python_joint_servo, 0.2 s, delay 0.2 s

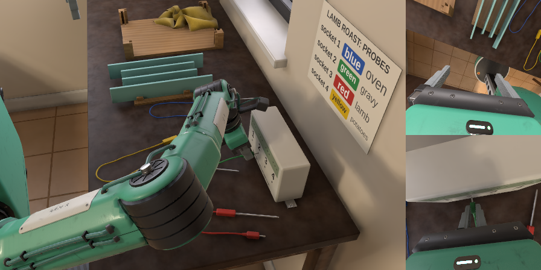R joints 124 25 -121 96 94 -66 78, 678 -120 51, 42 -7 -90, -18 -98 0, 12. L joints 168 63 -125 108 132 -115 44, 372 383 287, 0 0 -100, 0 -100 0, 110. Torso joints 419. Camera 311 -709 748, 28 68 -68, 92 -39 0
right.servo_j([2.157, 0.431, -2.112, 1.673, 1.637, -1.150, 1.361])
right.gripper.move(0.012)
left.servo_j([2.932, 1.104, -2.184, 1.887, 2.302, -2.012, 0.768])
left.gripper.move(0.110)
torso.move(0.419)

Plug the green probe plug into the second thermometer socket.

right.servo_j([2.141, 0.425, -2.108, 1.632, 1.640, -1.150, 1.330])
right.gripper.move(0.000)
left.servo_j([2.931, 1.102, -2.184, 1.886, 2.302, -2.011, 0.768])
